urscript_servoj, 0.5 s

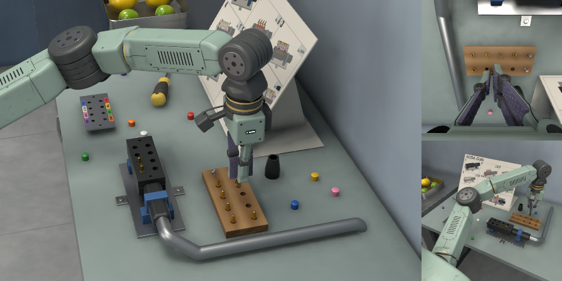R joints -20 108 81 65 78 105 131, 816 -148 93, 1 1 -100, -1 100 1, 5. Torso joints 583. Camera 521 -1103 905, 19 78 -60, 97 -24 0
servoj([-0.3532, 1.8820, 1.4159, 1.1376, 1.3537, 1.8351, 2.2903])
rq_move(245)
set_torso([0.583])

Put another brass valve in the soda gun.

servoj([-0.6827, 1.9075, 1.2623, 1.5607, 1.2259, 1.8685, 2.1444])
rq_move(255)
